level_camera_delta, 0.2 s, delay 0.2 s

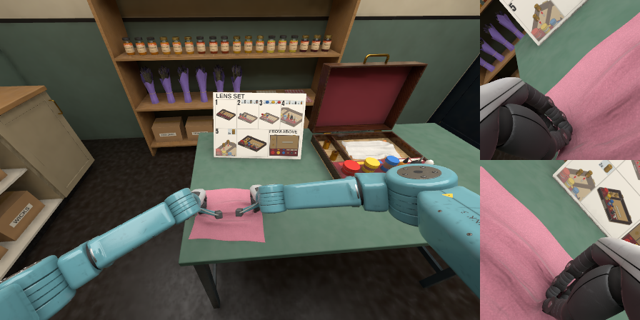R 57 580 382, 0 100 -1, -9 1 100, 0, tips 17 39 123, 21 53 125, 3 50 124. L -135 581 365, 0 100 0, 9 0 -100, 0, tips 17 -52 119, 22 -59 124, 4 -55 124. Base. Head -5 42. Camera 595, 0 67 74, 100 0 0

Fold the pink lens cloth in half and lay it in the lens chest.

R502501500500500500500t501525489i499482492m501492496 L500501499500500500500t501486493i499513495m501507497 B500500500 E501500
